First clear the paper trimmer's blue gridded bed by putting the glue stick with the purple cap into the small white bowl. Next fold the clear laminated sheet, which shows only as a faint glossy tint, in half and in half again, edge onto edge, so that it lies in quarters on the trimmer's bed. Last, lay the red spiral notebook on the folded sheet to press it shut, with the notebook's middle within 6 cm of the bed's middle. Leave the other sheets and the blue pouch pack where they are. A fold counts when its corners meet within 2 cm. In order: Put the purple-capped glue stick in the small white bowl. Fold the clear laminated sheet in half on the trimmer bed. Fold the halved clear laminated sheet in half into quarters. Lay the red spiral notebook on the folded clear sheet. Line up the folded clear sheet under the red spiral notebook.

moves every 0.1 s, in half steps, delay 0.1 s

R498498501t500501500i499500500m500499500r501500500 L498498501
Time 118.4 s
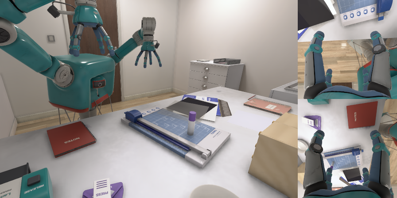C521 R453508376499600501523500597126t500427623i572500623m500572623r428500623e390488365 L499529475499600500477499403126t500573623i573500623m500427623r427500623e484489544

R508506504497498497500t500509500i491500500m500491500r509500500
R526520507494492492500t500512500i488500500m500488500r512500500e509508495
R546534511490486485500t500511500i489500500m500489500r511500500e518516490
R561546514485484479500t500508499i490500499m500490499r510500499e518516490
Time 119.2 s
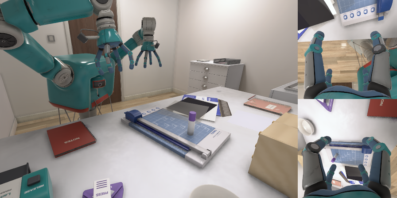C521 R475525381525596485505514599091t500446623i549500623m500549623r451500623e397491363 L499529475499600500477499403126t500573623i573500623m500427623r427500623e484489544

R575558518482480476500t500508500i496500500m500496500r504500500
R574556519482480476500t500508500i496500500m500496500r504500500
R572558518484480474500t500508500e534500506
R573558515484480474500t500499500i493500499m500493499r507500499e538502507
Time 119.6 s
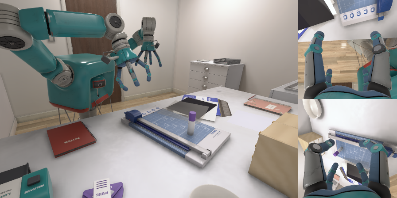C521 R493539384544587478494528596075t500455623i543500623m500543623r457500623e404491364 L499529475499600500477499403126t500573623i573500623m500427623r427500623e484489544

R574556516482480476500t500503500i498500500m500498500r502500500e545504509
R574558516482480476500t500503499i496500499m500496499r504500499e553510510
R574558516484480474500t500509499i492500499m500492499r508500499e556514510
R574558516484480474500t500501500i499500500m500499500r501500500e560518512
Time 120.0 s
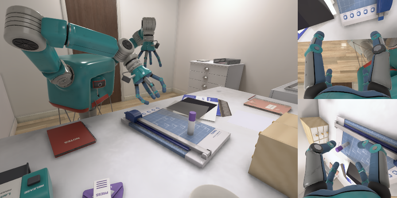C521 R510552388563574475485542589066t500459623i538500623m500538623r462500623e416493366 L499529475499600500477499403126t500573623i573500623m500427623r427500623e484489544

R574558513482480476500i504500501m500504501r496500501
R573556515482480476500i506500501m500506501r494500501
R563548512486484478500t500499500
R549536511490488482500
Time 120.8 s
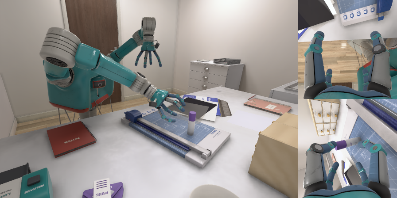C521 R530568392581554479481559578070t500458623i541500623m500541623r459500623e433505369 L499529475499600500477499403126t500573623i573500623m500427623r427500623e484489544

Rt500501500i499500500m500499500r501500500
R506500498i498500500m500498500r502500500
R519506495t500505500i492500499m500492499r508500499
R529510491t500504500i496500500m500496500r504500500
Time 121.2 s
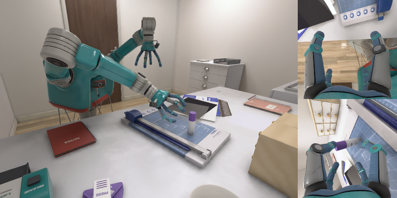C521 R532569391581554478481559578066t500460623i539500623m500539623r461500623e434506370 L499529475499600500477499403126t500573623i573500623m500427623r427500623e484489544

R531512490i496500499m500496499r504500499
R529510491t500507498i491500498m500491498r509500498
R529510491t500501500i501500500m500501500r499500500
R532510491i502500501m500502501r498500501
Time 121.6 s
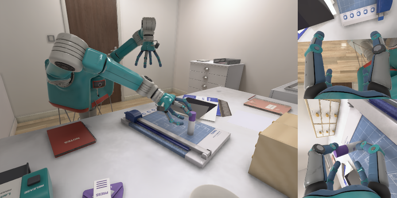C521 R540572389581554478481559578053t500466622i532500622m500532622r468500622e439509372 L499529475499600500477499403126t500573623i573500623m500427623r427500623e484489544

R529510491
R520506493e513506510
Re508502506
R500498500
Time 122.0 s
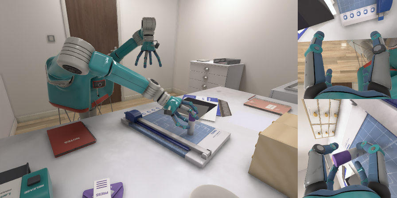C521 R544574388581554478481559578060t500464623i536500623m500536623r464500623e442511374 L499529475499600500477499403126t500573623i573500623m500427623r427500623e484489544

hold
hold
hold
hold
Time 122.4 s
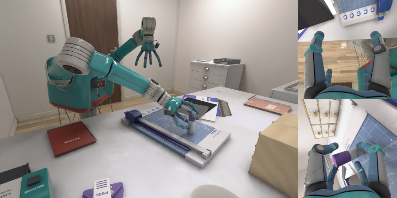C521 R544574388581554478481559578060t500464623i537500623m500537623r463500623e442511374 L499529475499600500477499403126t500573623i573500623m500427623r427500623e484489544

R496494501
hold
hold
hold
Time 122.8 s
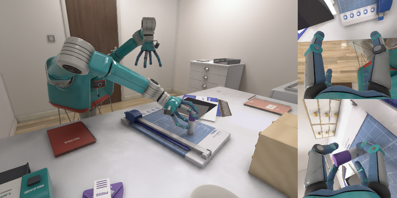C521 R544574388581554478481559578060t500464623i537500623m500537623r463500623e442511373 L499529475499600500477499403126t500573623i573500623m500427623r427500623e484489544

Rt500505500i495500500m500495500r505500500
hold
Rt500505500i495500500m500495500r505500500
Rt500505500i494500500m500494500r506500500
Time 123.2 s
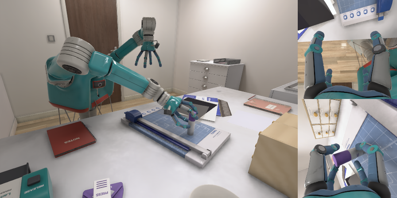C521 R544574388581554478481559578051t500468623i532500623m500532623r468500623e442511373 L499529475499600500477499403126t500573623i573500623m500427623r427500623e484489544

Rt500505500i494500500m500494500r506500500
Rt500505500i494500500m500494500r506500500
Rt500505500i494500500m500494500r506500500
Rt500505500i494500500m500494500r506500500
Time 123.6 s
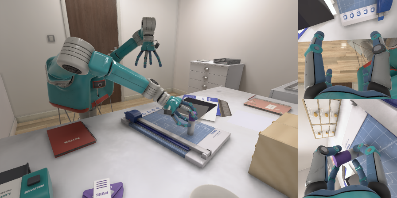C521 R544574388581554478481559578039t500474623i526500623m500526623r474500623e442511373 L499529475499600500477499403126t500573623i573500623m500427623r427500623e484489544

Rt500505500i494500500m500494500r506500500
Rt500505500i497500500m500494500r506500500
Rt500502499i495500498m500496498r504500498
Rt500505498i490500496m500491496r509500496
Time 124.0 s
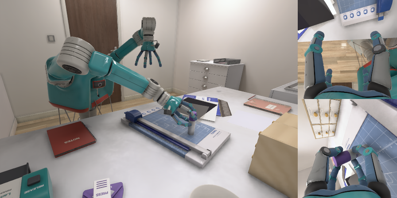C521 R544574388581554478481559578033t500477624i524500624m500523624r477500624e442511373 L499529475499600500477499403126t500573623i573500623m500427623r427500623e484489544

Rt500509495i485500493m500486493r514500493
Rt500509496
hold
Rt500507497r512500495
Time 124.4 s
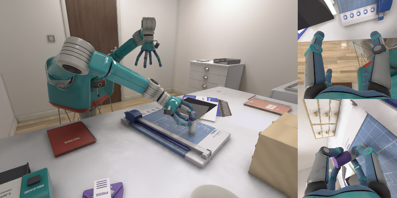C521 R544574388581554478481559578031t500479622i523500623m500523623r479500622e442511373 L499529475499600500477499403126t500573623i573500623m500427623r427500623e484489544

hold
hold
R498474501
R499448498e488468505
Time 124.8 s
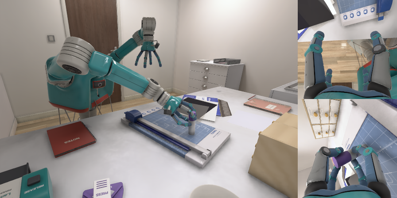C521 R544572388581554478481559578027t500479622i520500622m500519622r479500622e441510373 L499529475499600500477499403126t500573623i573500623m500427623r427500623e484489544

R497424487i490500496m501490496e480456504
R494416471500504500500i493500497m500493497e474456501
R492436444500510500500e472468495
R490460420500514500500
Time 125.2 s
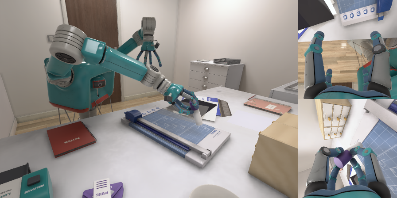C521 R543557381580554476484559579026t500479622i518500621m500518621r479500622e436501373 L499529475499600500477499403126t500573623i573500623m500427623r427500623e484489544

R490482407500514500500
R489494400499516498500e483508483
R487498401499516498500e486508486
R490494404500516500500
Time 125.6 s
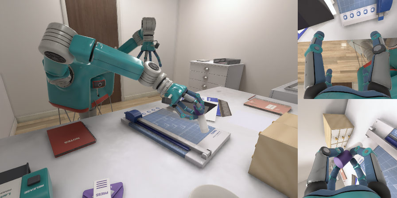C521 R541555359577554466494559580026t500479622i518500621m500518621r479500622e432502370 L499529475499600500477499403126t500573623i573500623m500427623r427500623e484489544

R488496402500516500500t500508497i493499498m499494498r512499495e489524481
R487498401500516500500i493499498m499494498r512499495
R487500401500516500500i493498498m499494498r512498495
R490496401499516498500i493498497m499493497r512498495
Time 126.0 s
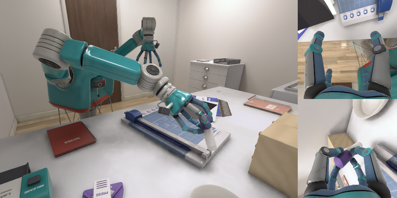C521 R538555337572554457503559581026t500479622i518500622m500518622r479500622e430507366 L499529475499600500477499403126t500573623i573500623m500427623r427500623e484489544

R488496402499516498500i493498497m499493497r512498495
R488498402500516500500i493498497m498494497r512498495
R490502404500514500500i494498497m498494497r512498495
R491510411500514500500i494498497m498494498r512498495
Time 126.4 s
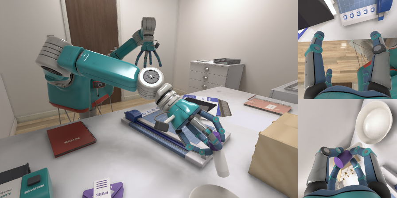C521 R536556315567554449513559579026t500479622i518500622m500518622r479500622e433513366 L499529475499600500477499403126t500573623i573500623m500427623r427500623e484489544

R493530436500510500500t500508496i494498497m498494498r513498495
R495550463499506498500i494497497m498494497r513497494
R497558484i494497497m498494497r513497494e519528505
R499556496i494497497m498494497r513497494
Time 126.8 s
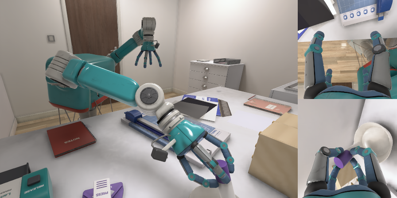C521 R535566305564554445517559579026t500479622i518500622m500518622r479500622e438521366 L499529475499600500477499403126t500573623i573500623m500427623r427500623e484489544

R498542501i494497498m498495498r512497495
R498534501i494497498m498495498r512497495
R498526501i494497498m498495498r512497495
R498520501i494497497m497495498r512497494
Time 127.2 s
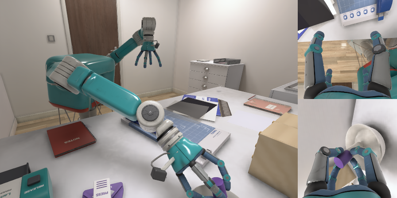C521 R535575305564553445517560579026t500479622i518500622m500518622r479500622e439525367 L499529475499600500477499403126t500573623i573500623m500427623r427500623e484489544

R498510501i494497497m497495498r512497494
R498500501i494497497m497495498r512497494
R498498501501500502500i495497498m497495498r512497495
Ri495496498m497495498r512497495
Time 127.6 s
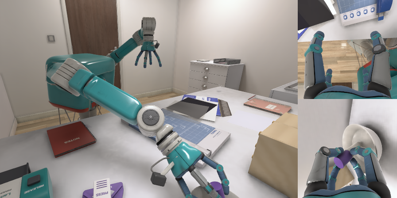C521 R535577305564554446517559579026t500479622i518500621m500518622r479500622e440526367 L499529475499600500477499403126t500573623i573500623m500427623r427500623e484489544

Ri495496498m497496498r512497495
R496496501t500509496i495496498m497496498r512496495
R493494501505500506500i495496498m497496498r512496495
R490490503510502512500i495496498m497496498r512496495
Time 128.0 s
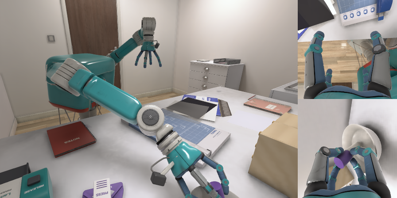C521 R534576305563556446516558580026t500479622i518500621m500518621r479500622e439526367 L499529475499600500477499403126t500573623i573500623m500427623r427500623e484489544

R484486506515500518500i495496498m497496498r512496495
R481484508519498523500t500508497i496496499m497496499r512496495
R481486508518498521500i496496499m497496499r512496495
R486490509514500517500i496496499m497496499r512496495
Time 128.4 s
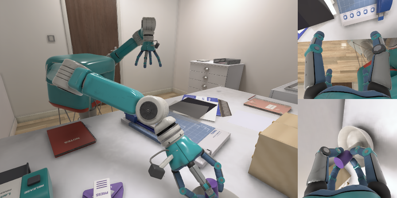C521 R531575307553572455507549587026t500479622i519500622m500518622r479500622e441527368 L499529475499600500477499403126t500573623i573500623m500427623r427500623e484489544

R491500505509500511500t500509496i495496498m497496499r513496495
R494508502504500505500i495496498m496496499r513496495
Ri495496498m496496498r512496495
Ri496496498m496496498r512496495
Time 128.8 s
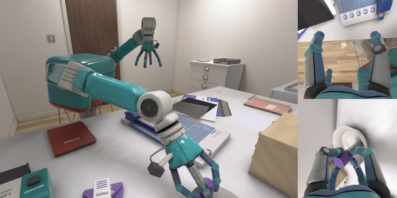C521 R530576307550576458505546589026t500479622i518500622m500518622r479500622e443528369 L499529475499600500477499403126t500573623i573500623m500427623r427500623e484489544

Rt499508496i496496498m496496498r512496494
Ri496496498m496496498r513496494
Rt500506497i497497499m497497499r510497496
Rt500502499i499499500m499499500r503499499
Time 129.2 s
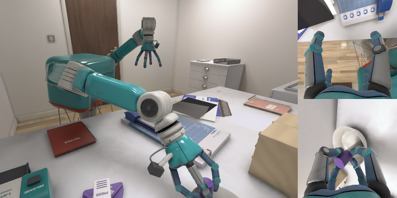C521 R530576307549576458505546589026t500479622i518500622m500518622r480500622e443528369 L499529475499600500477499403126t500573623i573500623m500427623r427500623e484489544

Rt500499500i501500500m500501500r499500500
Rt500498500i502500500m500502500r498500500
Rt500497500i504500500m500504500r497500500
R498498501t500496500i505500500m500505500r496500500
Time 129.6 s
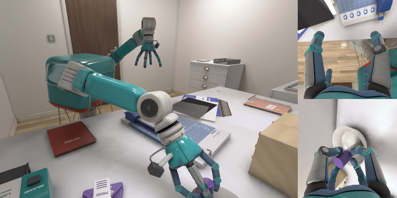C521 R530576307549576458505546589030t500476622i520500622m500520622r477500622e443528369 L499529475499600500477499403126t500573623i573500623m500427623r427500623e484489544

Rt500489501i513500501m500513501r489500501
Rt500491501i512500501m500512501
Ri510500501m500510501
Rt500497500
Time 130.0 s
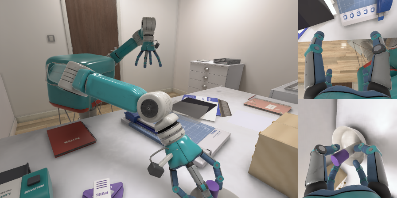C521 R530576308549576458505546589051t500467623i532500623m500532623r467500623e442528369 L499529475499600500477499403126t500573623i573500623m500427623r427500623e484489544

hold
Rt500499500m500502500r499500500
hold
Ri501500500
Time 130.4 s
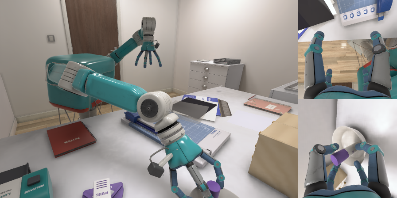C521 R530576307549576458505546589056t500465623i534500623m500534623r466500623e442528369 L499529475499600500477499403126t500573623i573500623m500427623r427500623e484489544

hold
hold
hold
hold
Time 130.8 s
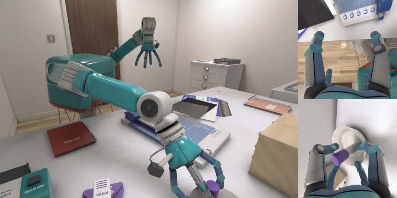C521 R530576307549576458505546589056t500465623i535500623m500535623r466500623e442528369 L499529475499600500477499403126t500573623i573500623m500427623r427500623e484489544

hold
hold
R495478504 L500506503494492500500t500497500i497500500m500503500r504500500
R491458508 L500516506488484502500t500488500i488500500m500512500r512500500
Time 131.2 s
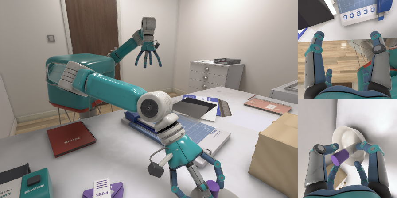C521 R529575308549576458505546589056t500465623i535500623m500535623r466500623e442527369 L499530475499600498480498402126t500572623i572500623m500428623r428500623e484489545

R486442512 L498524510484478503500t500488500i488500500m500512500r512500500
R484438516 L498530510481472503500t500490500i489500500m500511500r511500500
R486442530504500505500 L499532508480470501500t500493500i489500500m500511500r511500500
R490454550508500509500 L501532510479470502500t500494500i489500500m500511500r511500500
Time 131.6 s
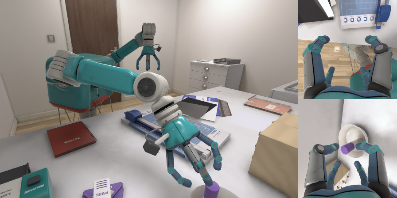C521 R527563312548577459505545589056t500465623i535500623m500535623r466500623e436517367 L499537476499599485500485401103t500559624i558500624m500442624r442500624e488491555

R497476571510500512500 L501532510479470502500t500495500i489500500m500511500r511500500
R501496582512500514500 L499534508479470502500t500495500i489500500m500511500r511500500
R504506588513500515500 L499532508479472502500t500494500i489500500m500511500r511500500
R504506588514500517500 L499532511480472501500t500492500i489500500m500511500r512500500
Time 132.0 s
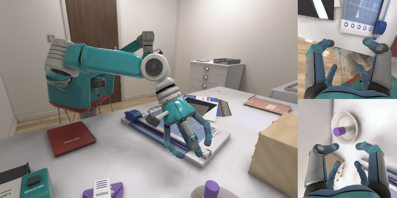C521 R527561329540585466501537593056t500465623i535500623m500535623r466500623e436511369 L500544478503595469522469408084t500552624i545500624m500455624r455500624e490494566

R504506588516500516500 L498532510480470501500t500491500i488500500m500512500r512500500
R504506588516500516500 L499534508479470502500t500491500i488500500m500512500r512500500
R504506588514500517500 L499534508479470502500t500491500i488500500m500512500r511500500e497504534
R504506588514500517500 L499532508479470502500t500488500i494500500m500506500r506500500
